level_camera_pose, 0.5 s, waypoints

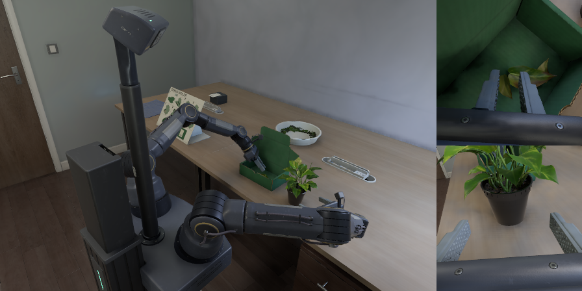R 400 783 962, -42 26 87, 90 0 43, 100. L 233 796 1267, 58 77 -27, -23 -16 -96, 24. Base. Camera 848, 0 46 89, 100 0 0
R600696490458526587590500543100 L558699567558577473477484404024 B500500500

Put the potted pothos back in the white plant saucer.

R600696490458526587590500544100 L558696566559576473477484404044
